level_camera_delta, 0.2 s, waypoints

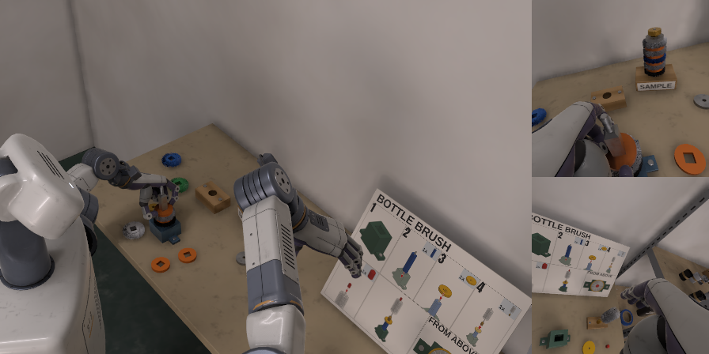R 119 902 821, 0 100 0, 99 0 12, 96, tips 15 -12 123, 21 106 124, 4 106 125, -13 107 122, -28 104 102. L -224 1240 1299, 32 91 -28, -65 0 -76, 26, tips 17 -18 107, 16 -75 107, 6 -45 63, -10 -43 55, -22 -42 51. Base. Camera 2116, 2 65 76, 100 -3 0

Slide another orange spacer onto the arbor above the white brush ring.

L500500500500500500499t500501500i500499500m500500500r500500500l500500500 B500500500
